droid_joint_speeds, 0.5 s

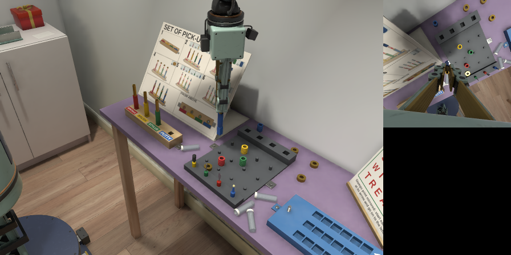R joints 36 39 104 0 35 2, 658 -449 155, 2 -2 -100, -61 -79 0, 9. Torso joints 146. Camera 74 -961 637, 54 59 -59, 74 -67 1

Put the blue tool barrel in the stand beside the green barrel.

[-0.09, -0.21, 0.52, 0.00, -0.30, 0.08, 1.00, 0.000]
